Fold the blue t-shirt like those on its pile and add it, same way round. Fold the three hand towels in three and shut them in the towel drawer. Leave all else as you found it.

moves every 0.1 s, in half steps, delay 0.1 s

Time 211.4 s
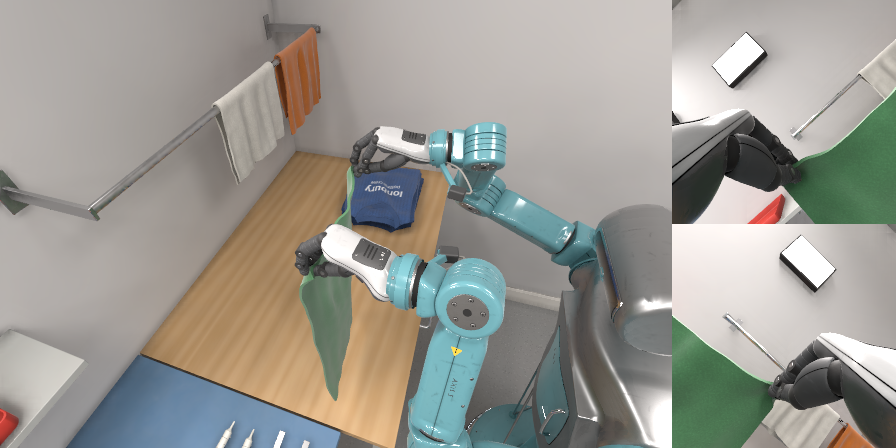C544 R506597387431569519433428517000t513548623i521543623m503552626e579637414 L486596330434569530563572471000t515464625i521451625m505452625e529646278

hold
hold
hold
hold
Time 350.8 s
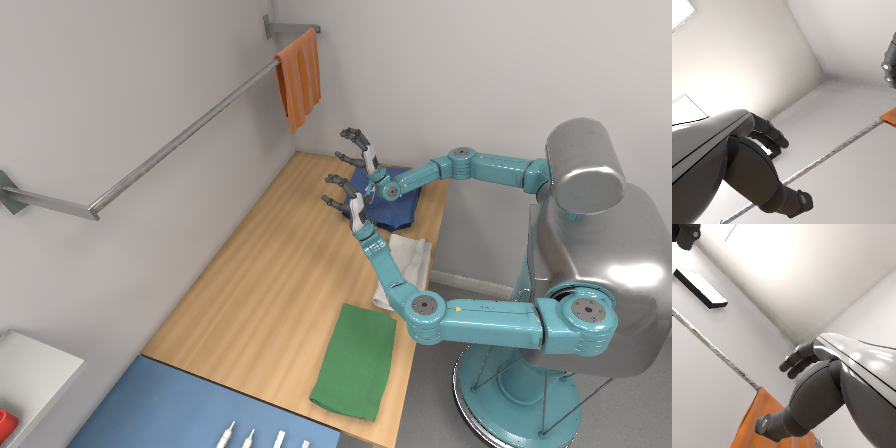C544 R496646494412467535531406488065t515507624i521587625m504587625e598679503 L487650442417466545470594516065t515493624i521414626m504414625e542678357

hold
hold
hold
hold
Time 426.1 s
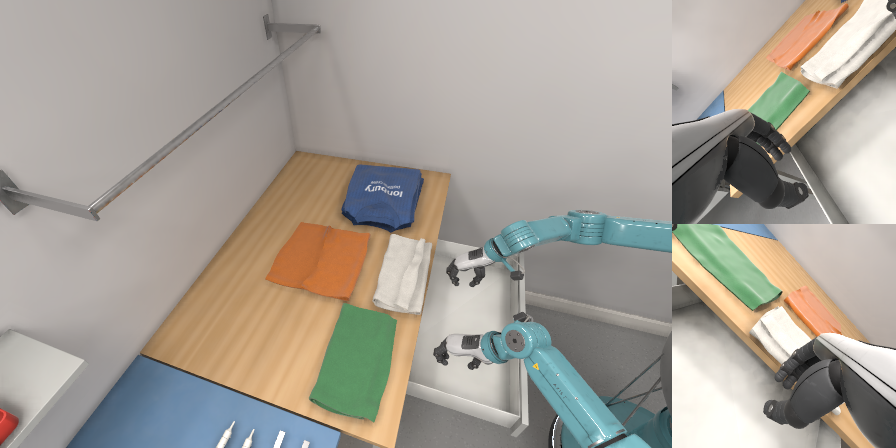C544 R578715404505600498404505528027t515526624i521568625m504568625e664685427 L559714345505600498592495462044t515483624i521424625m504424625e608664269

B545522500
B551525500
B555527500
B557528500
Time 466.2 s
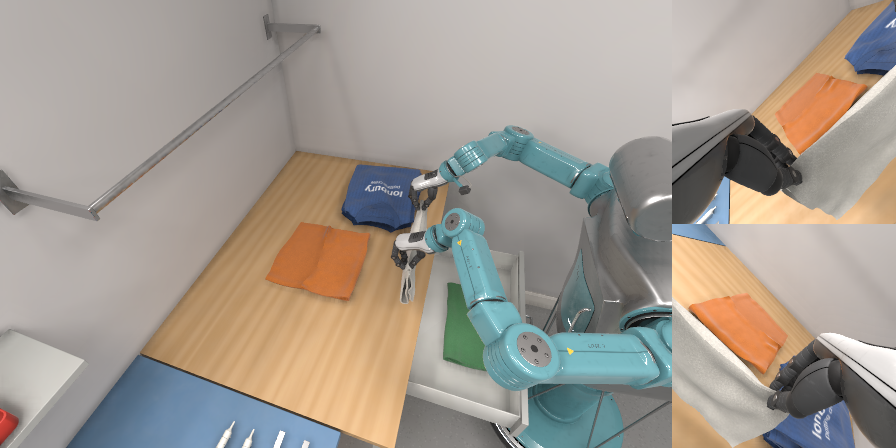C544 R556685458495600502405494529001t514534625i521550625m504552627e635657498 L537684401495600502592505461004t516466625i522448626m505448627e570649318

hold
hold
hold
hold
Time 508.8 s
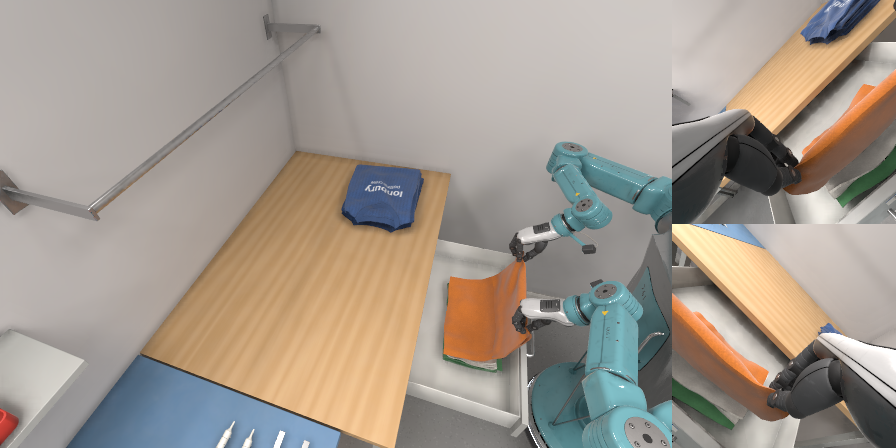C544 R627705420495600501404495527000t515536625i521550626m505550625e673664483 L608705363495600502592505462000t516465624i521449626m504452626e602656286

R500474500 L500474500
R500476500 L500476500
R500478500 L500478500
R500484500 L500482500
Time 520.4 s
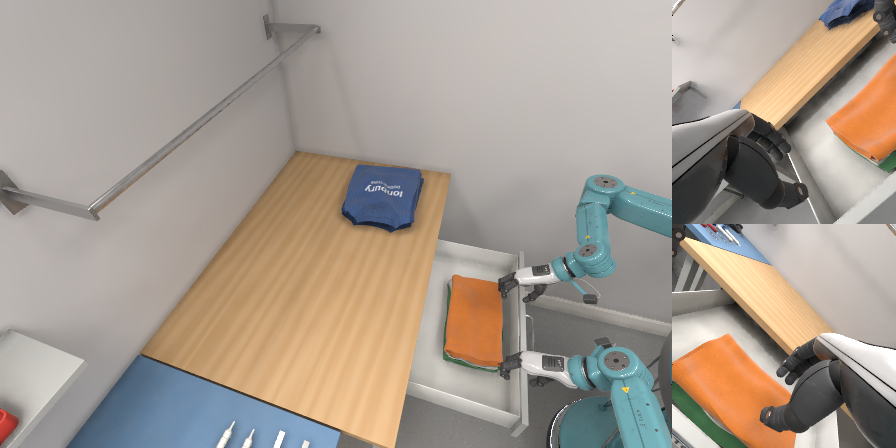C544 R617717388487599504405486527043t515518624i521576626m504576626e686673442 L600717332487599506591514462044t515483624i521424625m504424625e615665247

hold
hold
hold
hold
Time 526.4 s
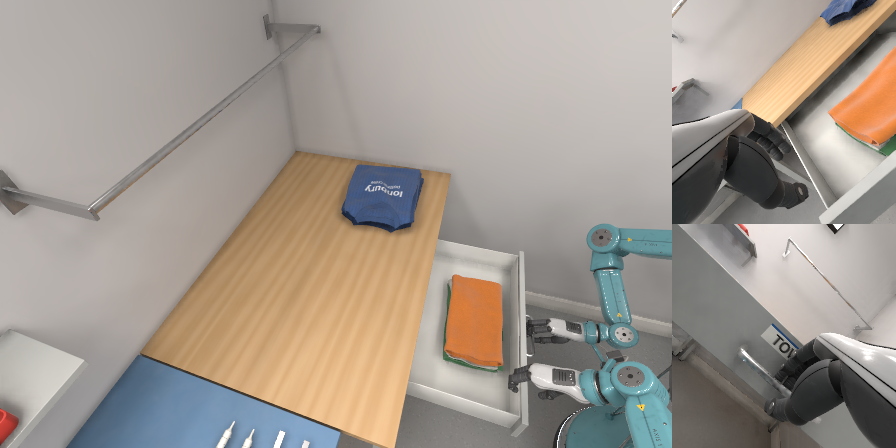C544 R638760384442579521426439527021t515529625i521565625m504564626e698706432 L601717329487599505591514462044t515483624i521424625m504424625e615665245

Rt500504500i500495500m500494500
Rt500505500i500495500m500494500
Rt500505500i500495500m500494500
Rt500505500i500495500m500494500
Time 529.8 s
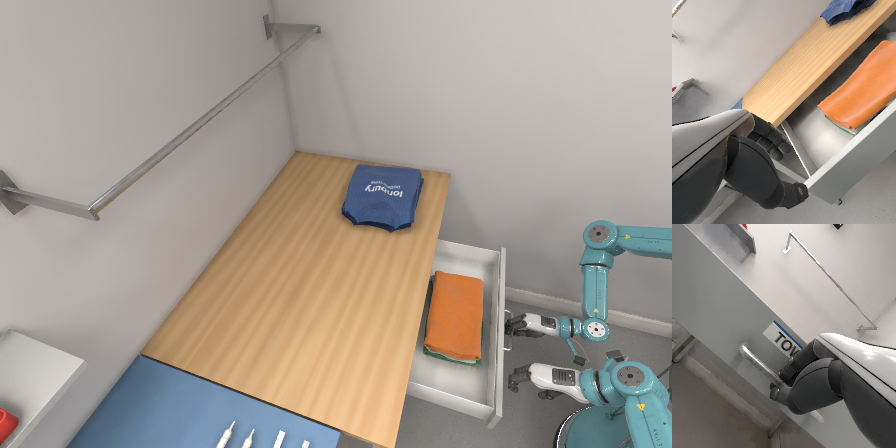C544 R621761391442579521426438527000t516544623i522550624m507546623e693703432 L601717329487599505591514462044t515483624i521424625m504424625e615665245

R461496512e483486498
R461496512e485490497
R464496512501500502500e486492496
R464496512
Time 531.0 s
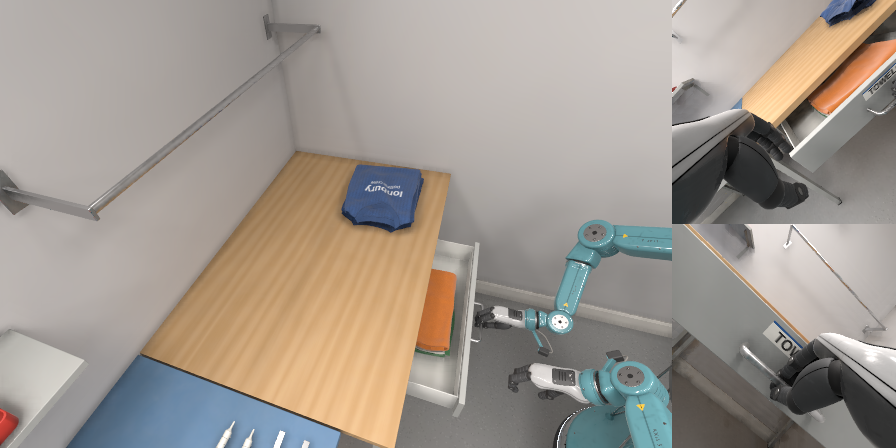C544 R600762398441578521427437526000t516544623i522550624m507546623e685700429 L601717329487599505591514462044t515483624i521424625m504424625e615665245

R482496505
R488496504
hold
hold
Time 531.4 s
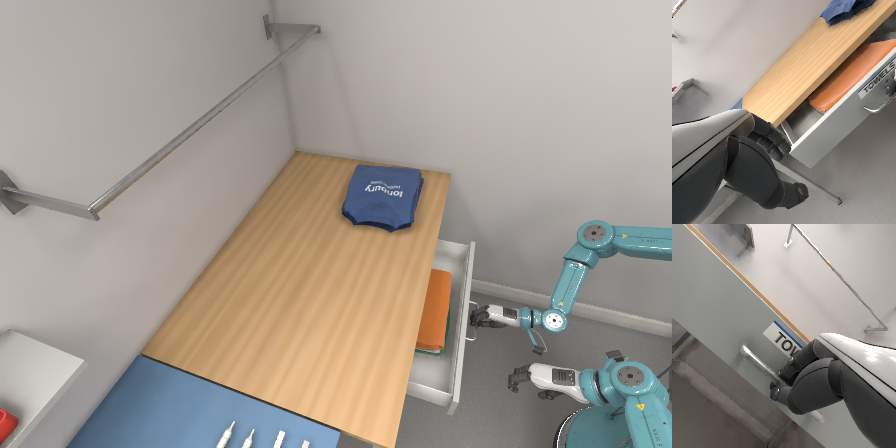C544 R598762399441578521427437526000t516544623i522550624m507546623e685699428 L601717329487599505591514462044t515483624i521424625m504424625e615665245

hold
R494496501
R487498505501500502500
R480498506
R479496507
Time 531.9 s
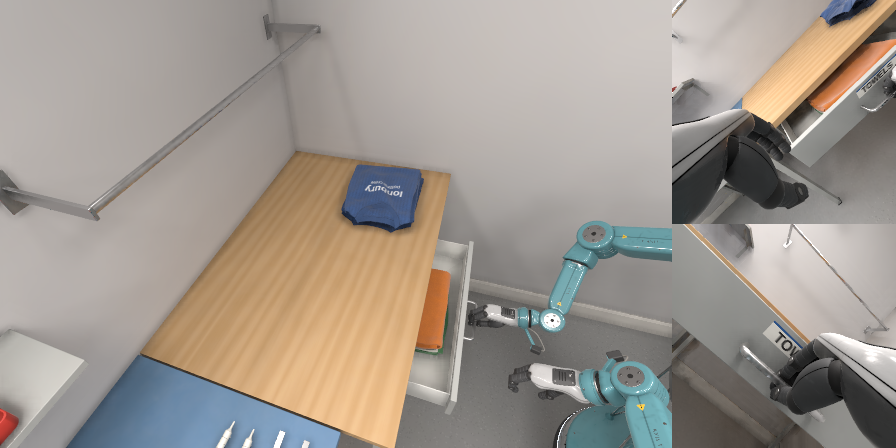C544 R595762400440577521427437526000t516544623i522550624m507546623e684700427 L601717329487599505591514462044t515483624i521424625m504424625e615665245

R477496508
R475496509
R472498508e485494490
R471498509501500502500e483494489
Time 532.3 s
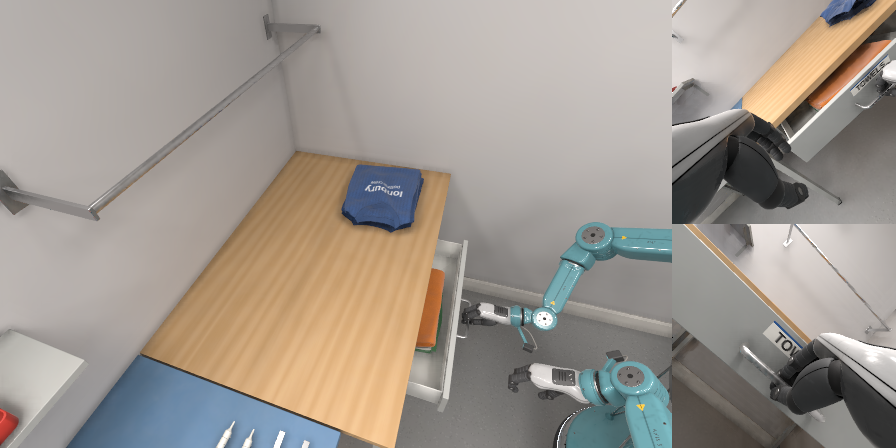C544 R591762401440577521427437526000t516544623i522550624m507546623e683700426 L601717329487599505591514462044t515483624i521424625m504424625e615665245

R469498510e485496488
R469498510
R468498512
R467498511
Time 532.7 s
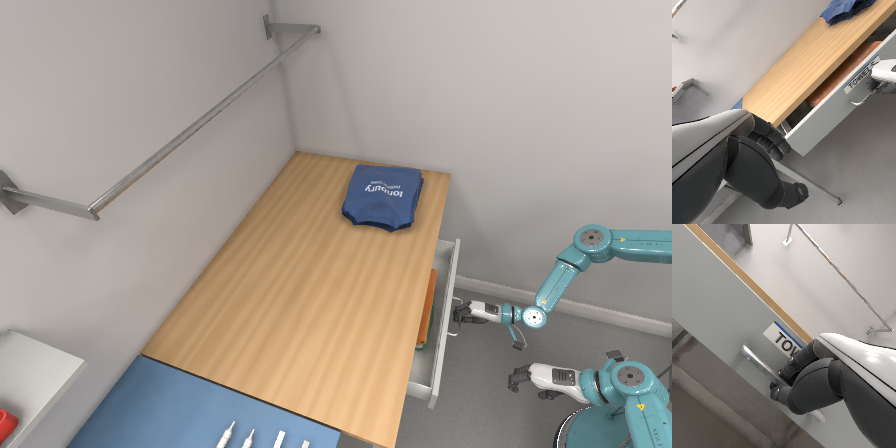C544 R584762403440577521428436526000t516544623i522550624m507546623e679699423 L601717329487599505591514462044t515483624i521424625m504424625e615665245

R467498511501500502500
R470498511
R472498511
R472498511
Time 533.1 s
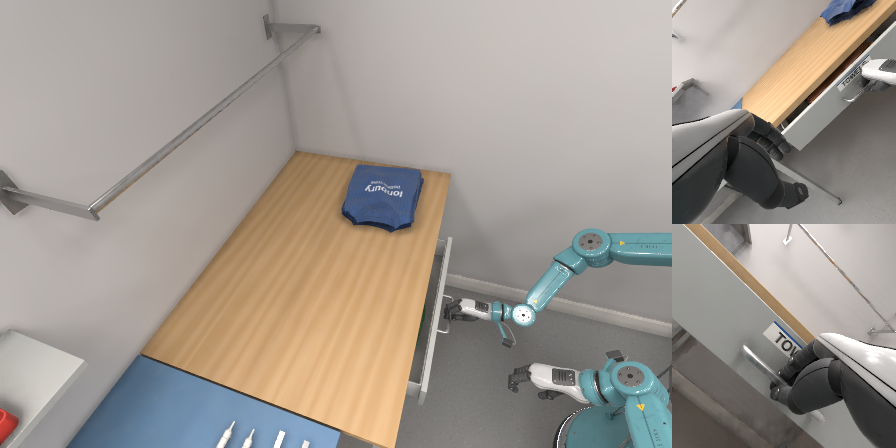C544 R577762406439576522428435526000t516544623i522550624m507546623e676700419 L601717329487599505591514462044t515483624i521424625m504424625e615665245

R473498510
R475498509501500502500
R477498508e485496481
R479498507
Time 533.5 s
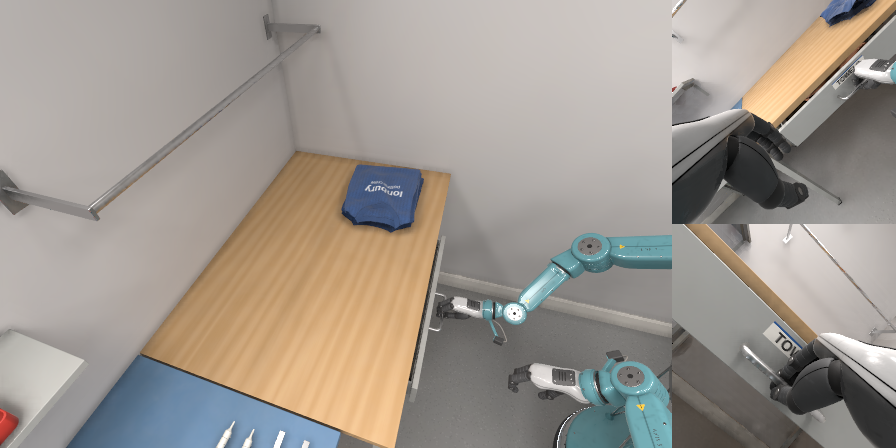C544 R571762408438576522429435526000t516544623i522550624m507546623e674700415 L601717329487599505591514462044t515483624i521424625m504424625e615665245

R480498506
R482498505
R488498504
R492498502
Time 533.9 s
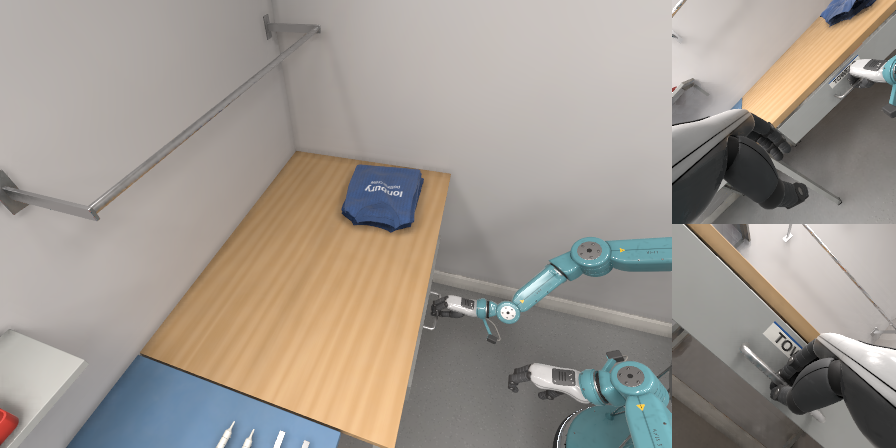C544 R568762409438576522429435526000t516544623i522550624m507546623e672700412 L601717329487599505591514462044t515483624i521424625m504424625e615665245

R492498502
R492498502
R494498501
R494498501
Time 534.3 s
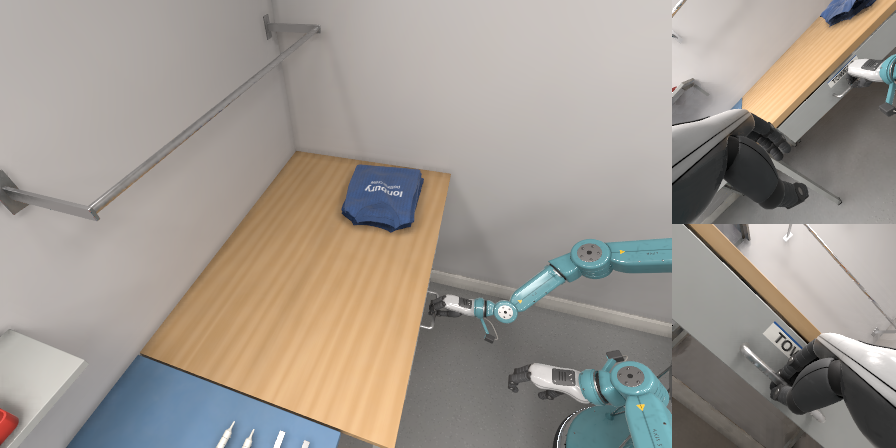C544 R566762410438576522429435526000t516544623i522550624m507546623e671700410 L601717329487599505591514462044t515483624i521424625m504424625e615665245

R494498501
hold
R500498500
hold
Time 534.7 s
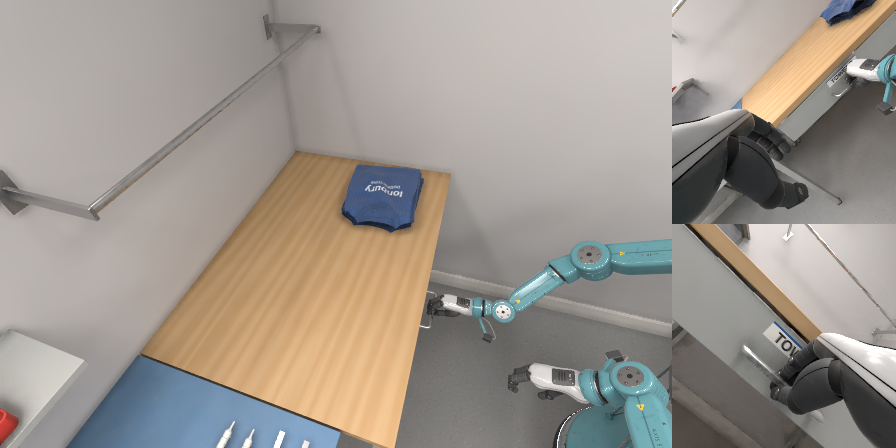C544 R565762410438576522429435526000t516544623i522551624m507546623e670701409 L601717329487599505591514462044t515483624i521424625m504424625e615665245

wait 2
R501498497
R497498499
R497498499
R498498501
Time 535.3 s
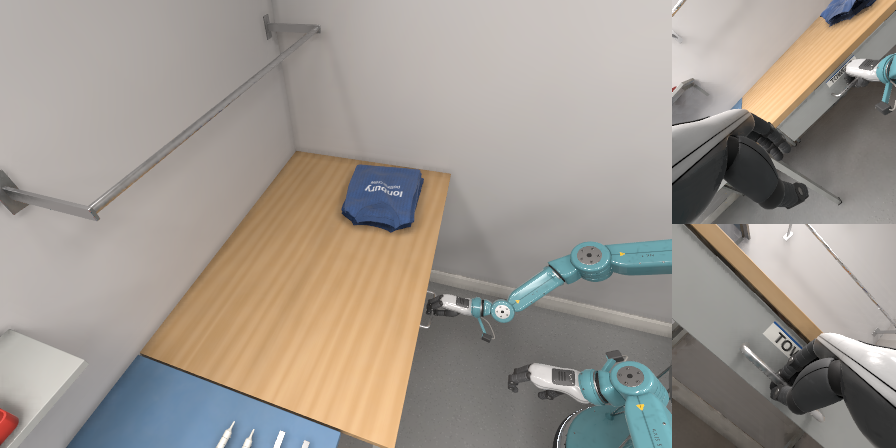C544 R565762411438576522429435526000t516544623i522551624m507546623e670701408 L601717329487599505591514462044t515483624i521424625m504424625e615665245

hold
hold
R498498501
R496498500
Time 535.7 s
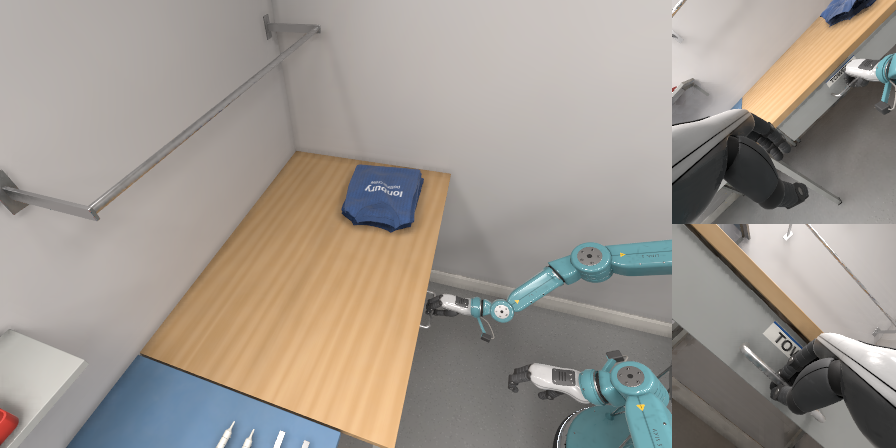C544 R564762411438576522429435526000t516544623i522550624m507546623e670701408 L601717329487599505591514462044t515483624i521424625m504424625e615665245

R494498501
hold
hold
R496496502
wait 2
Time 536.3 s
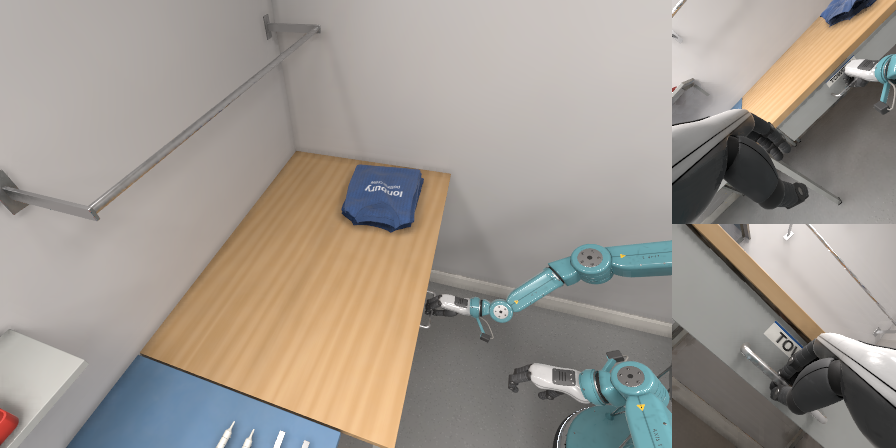C544 R564762411438576522429435526000t516544623i522550624m506546623e670701407 L601717329487599505591514462044t515483624i521424625m504424625e615665245

R500496500
R503496501t502520490i498489494m498498498
Rt500499499i500505500m498513502
Rt500483502i501516501m500521503
Rt500480502i500516501m499517502
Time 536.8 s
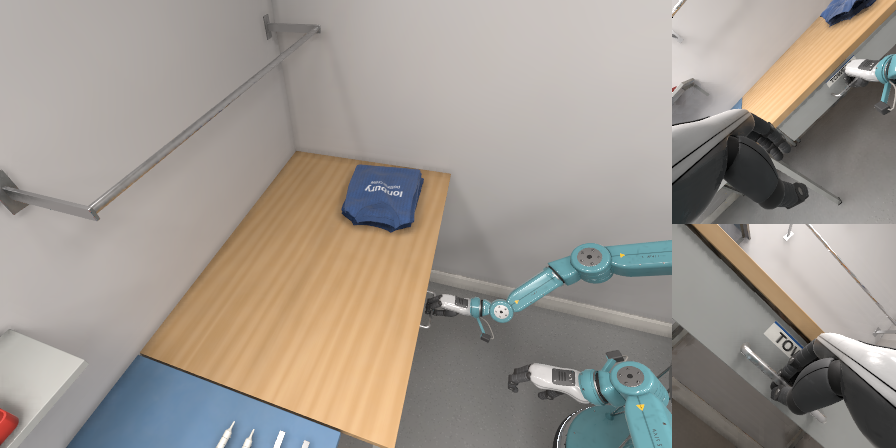C544 R564762411438576522429435526000t515543622i521554624m505552624e670701407 L601717329487599505591514462044t515483624i521424625m504424625e615665245

Rt500482502m499513501
Rt500492500
Rt500498500m499508501
hold
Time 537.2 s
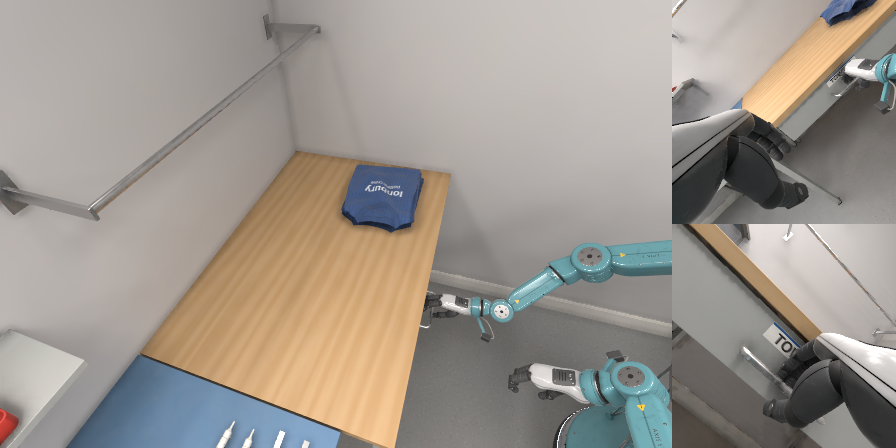C544 R564761411438576522429435525027t516524624i521568625m504565624e670701407 L601717329487599505591514462044t515483624i521424625m504424625e615665245

Rm500508501
Rm500508501
Rm500509502
R498498501m500509502
R503494501m500510502
R506488499m500510502
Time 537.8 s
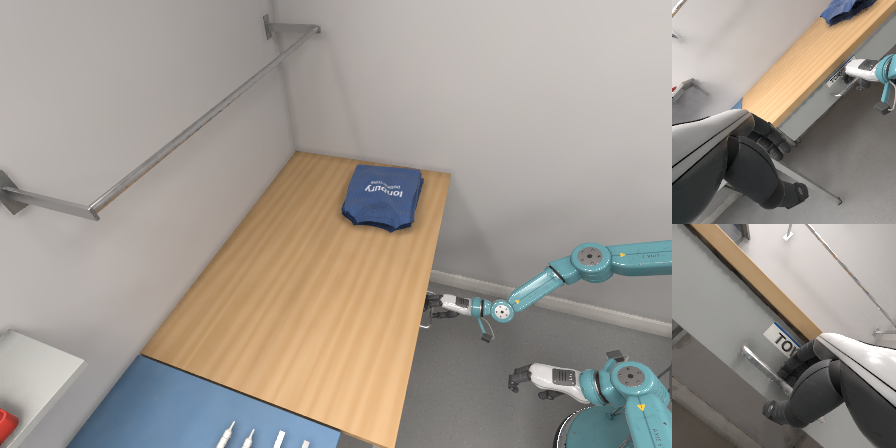C544 R565761410438576522429435526028t515525624i521568625m504567624e670701408 L601717329487599505591514462044t515483624i521424625m504424625e615665245

R512482496m500508502
R515478494
R520476494m500499500
R523476492m500494499
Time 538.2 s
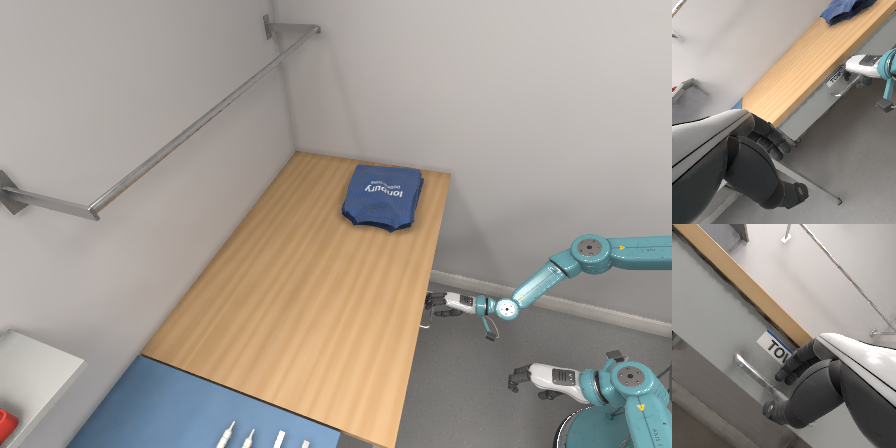C544 R568757409438576522429435526032t515525624i521568625m504576626e672698415 L601717329487599505591514462044t515483624i521424625m504424625e615665245

R525472491e510476536
R527468490m500495499e510474536
R527470490498500496500e512474532
R529472491499500494500m500499500
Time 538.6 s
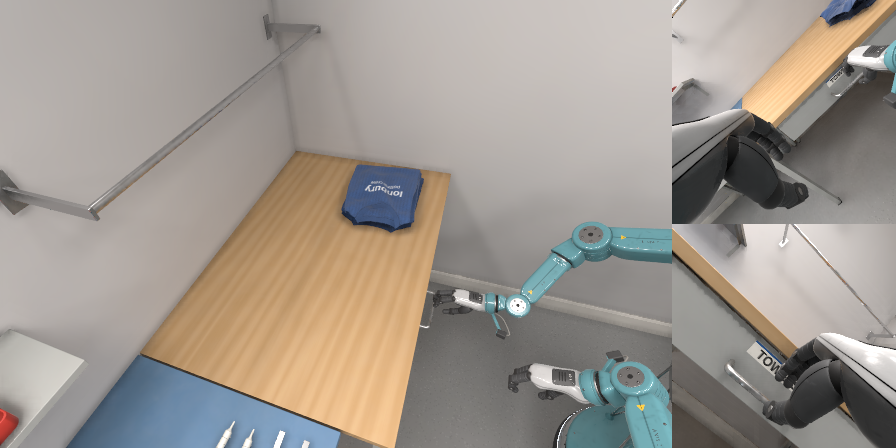C544 R573751407439576522429435526029t515525624i521568625m504569625e674694421 L601717329487599505591514462044t515483624i521424625m504424625e615665245

R533468489498500492500
R541468487495500491500
R549468485495500491500
R554468483497500490500e520470534
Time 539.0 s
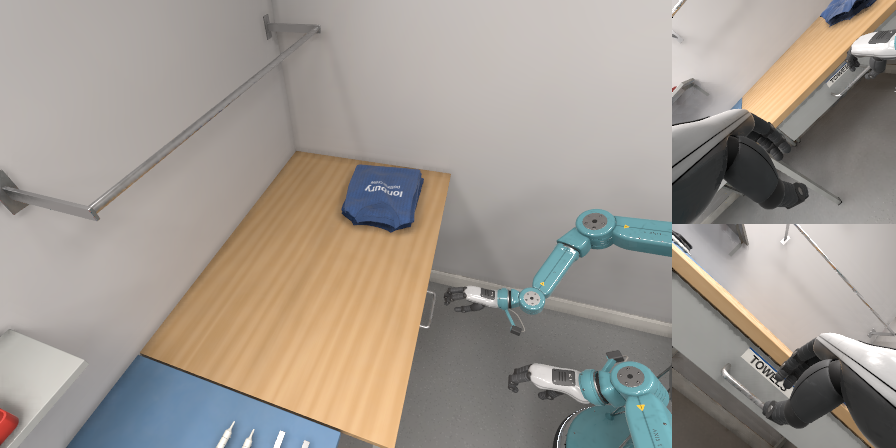C544 R583743404444580520424440527029t515525624i521568625m504569625e679687430 L601717329487599505591514462044t515483624i521424625m504424625e615665245

R562466481498500492500e521470532
R568466480498500492500e526474532
R570468479497500490500e527478529
R568474480498500492500e524482524
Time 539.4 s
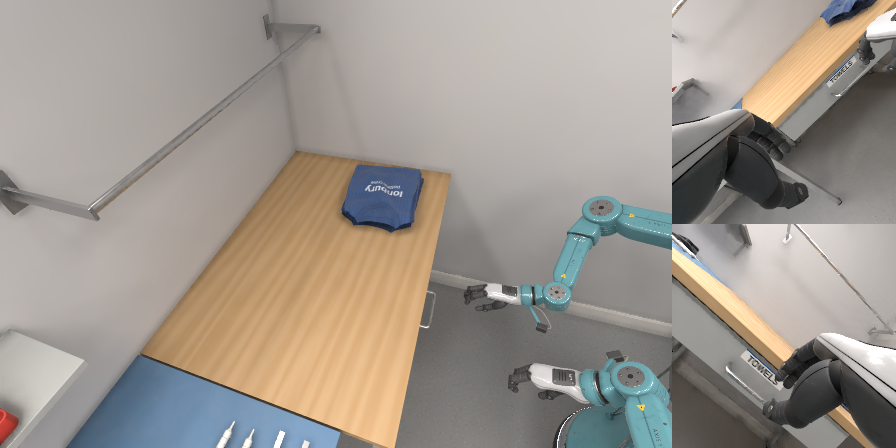C544 R597736400449584518421446528029t515525624i521568625m504569625e685682437 L601717329487599505591514462044t515483624i521424625m504424625e615665245

R562476481499500494500
R554480483497500495500
R541486487497500495500
R529492491
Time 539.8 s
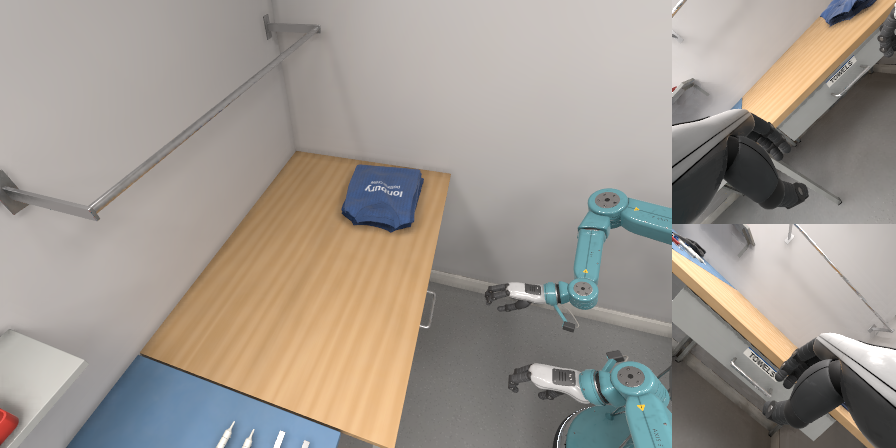C544 R609732396452586517419449529029t515525624i521568625m504569625e689680441 L601717329487599505591514462044t515483624i521424625m504424625e615665245

R516496496
R504498500
R500500500
hold
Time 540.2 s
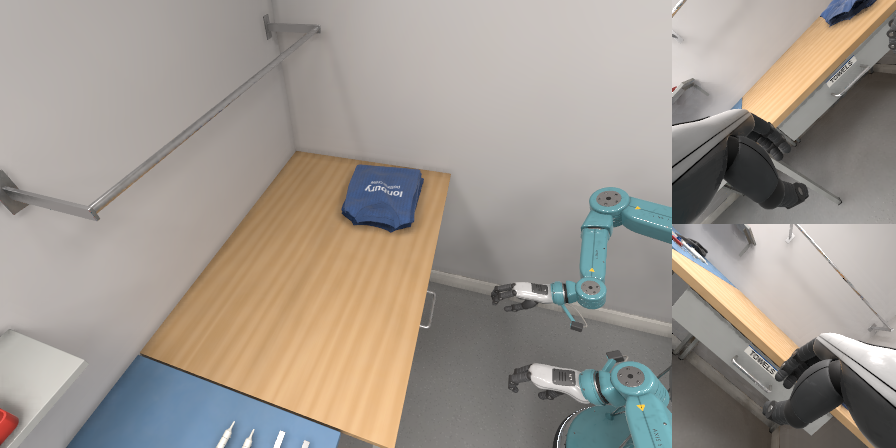C544 R611731396453587517418450529029t515525624i521568625m504569625e690680441 L601717329487599505591514462044t515483624i521424625m504424625e615665245

hold
hold
hold
hold
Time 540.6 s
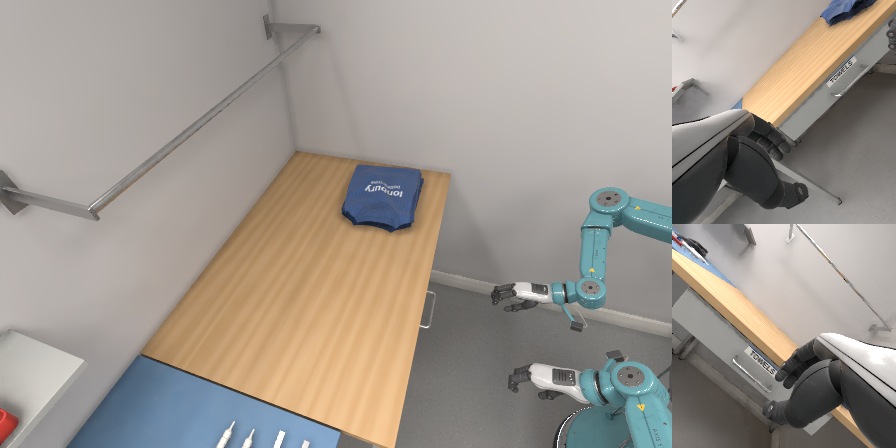C544 R611731396453587517418450529029t515525624i521568625m504569625e690680441 L601717329487599505591514462044t515483624i521424625m504424625e615665245

hold
hold
hold
hold
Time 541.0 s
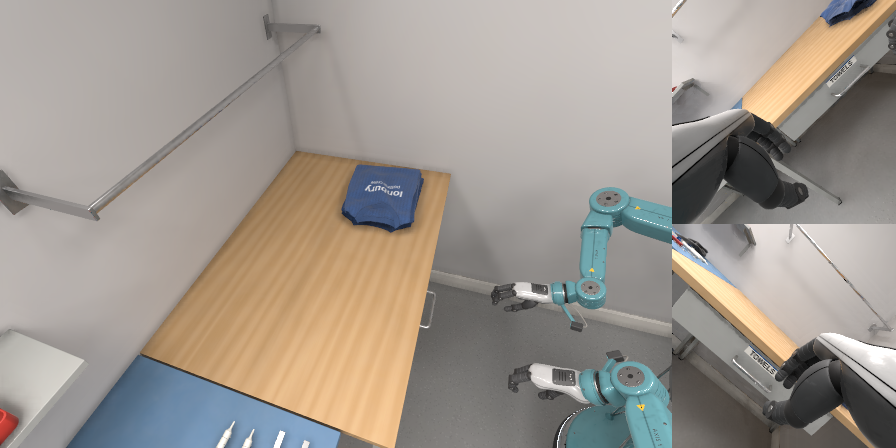C544 R611731396453587517418450529029t515525624i521568625m504569625e690680441 L601717329487599505591514462044t515483624i521424625m504424625e615665245

done
